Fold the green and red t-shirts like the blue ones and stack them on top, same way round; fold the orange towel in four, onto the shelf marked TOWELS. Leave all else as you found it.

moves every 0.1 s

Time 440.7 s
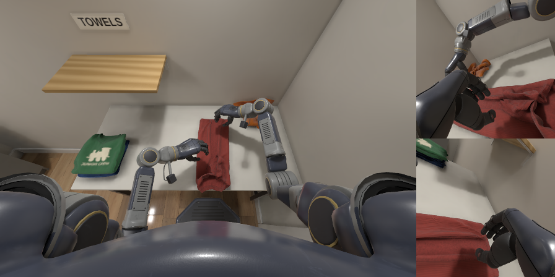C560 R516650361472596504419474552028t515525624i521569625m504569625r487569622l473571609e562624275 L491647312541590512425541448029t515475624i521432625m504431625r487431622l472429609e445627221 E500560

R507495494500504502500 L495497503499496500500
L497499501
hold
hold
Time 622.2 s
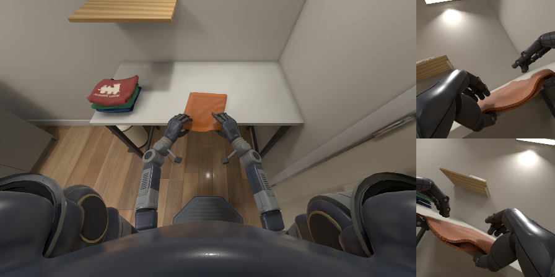C560 R509641352449552568483416551059t515516624i521603625m504577625r487581622l472590609e554630230 L474642352550553569484584448032t515479624i521432625m504432625r487431621l472426610e451630230 E500560

R500501498t500503500m500495500r500495500 L500502499t500495500i500504500m500505500r500505500l500504500
R501502498m500496500r500495500 L500502498t500495500i500504500m500505500r500505500l500505500
R501502498t500502500m500496500r500495500 L499501498t500495500i500504500m500505500r500505500l500505500
R501502498t500502500m500496500r500495500 L499501498t500495500i500504500m500505500r500505500l500506500
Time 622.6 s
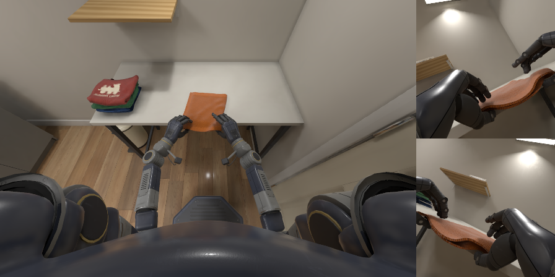C560 R509642351449552568483416551054t515518624i521603625m504572625r487575622l472590609e554629229 L474643352550553569484584448021t515474624i521437625m504438625r487437622l472432610e451630230 E500560

Rm500496500r500495500 L499501498t500495500i500504500m500505500r500505500l500506500
R500501498t500498500m500496500r500495500 L499501498t500495500i500505500m500505500r500505500l501506500
R501502498t499497500m500496500r500495500 L500501498t500495500i500505500m500505500r500505500l501506500
R501502498m500496500r500495500 L500501498t500495500i500505500m500505500r500505500l500506500
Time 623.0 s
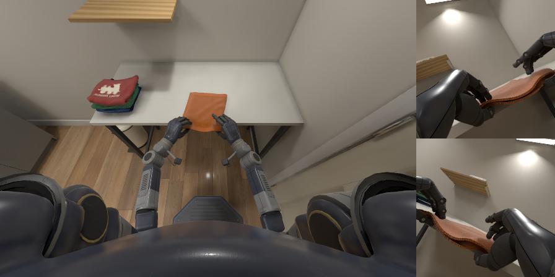C560 R509643351448552568483416551053t515517624i521603625m504567625r487569622l472590609e554629229 L474644352550553569483584448010t515468625i521443625m504443626r487443622l473439610e452630230 E500560

R501502498m500496500r500495500 L500501498t500495500i500505500m500505500r500505500l500506500
Rt500499500m500496500r500495500 L499501498t499495500i500505500m500506500r500505500l500506500
R500501498m500496500r500495500 Lt499494500i500506500m500506499r500506500l500506500
R500501498m500496500r500495500 Lt500493499i500506499m500507499r500506500l500506500
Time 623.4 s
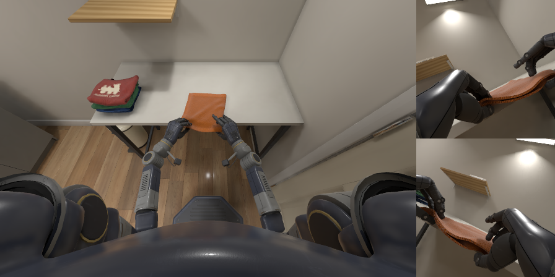C560 R509643350449552568483416551051t515516624i521603625m504562625r487563622l472590609e553629229 L474644351550552569483584448005t515466626i521446627m504446627r487448623l472447610e452630229 E500560

R500502499m500496500r500495500 Lt500491499i500508498m500507498r500506499l500505499
R500502499m500496500r500495500 Lt500488497m500505498r501504499
R501501499m500495500r500494500 Lt502477492i499513495m500508495r501505498
R501501499m500495500r500494500 Lt503467486i498519492m501512494r501506497
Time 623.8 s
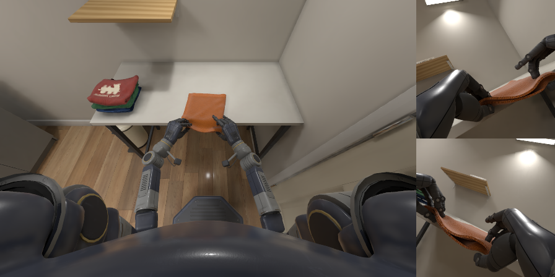C560 R510644350448552568483416551049t515516624i521603625m504557625r487557622l472590609e553629229 L474643351550552569483584449002t515465626i522448626m503448627r487450623l472451609e452630230 E500560

R500501499m500495500r500494500e504500500 Lt503465485i497520492
R500501499m500495500r500493499
Rm500495500r500493499 Lm501512494
Rm500495500r500494499
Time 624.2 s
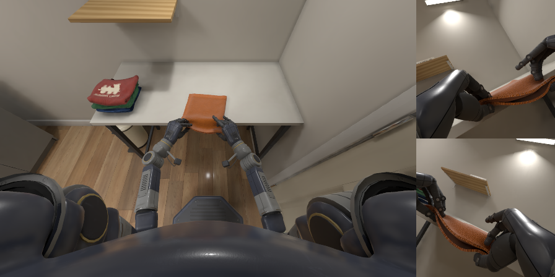C560 R510645350448552568483416551046t515516624i521603625m504551625r487550622l472590609e554629229 L474643351550552569483584449001t516464626i523449626m504448627r487452621l472451609e452630230 E500560

Rm500495500
Rt500507500i500497501m500499499r500518501
Rt501518497i499491502m500498497r500523500
Rt502528493i499485503m500495496l501499500
